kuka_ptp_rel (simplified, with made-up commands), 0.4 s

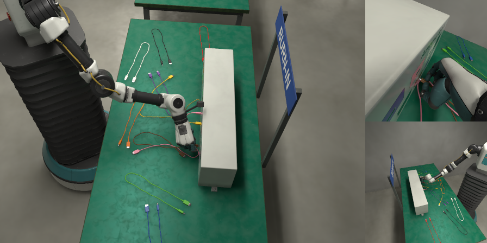R joints 17 31 47 -18 -61 122, 399 -660 36, 30 -22 -93, -43 -90 7, 0, tips 19 38 105, 18 57 109, 7 45 62, -10 43 56, -22 42 50. Torso joints 439. Base. Camera -49 -1307 1344, 29 50 -82, 88 -47 3

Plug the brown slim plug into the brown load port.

PTP_REL {A1 -6.35, A2 0.84, A3 8.46, A4 1.86, A5 -3.71, A6 1.93}
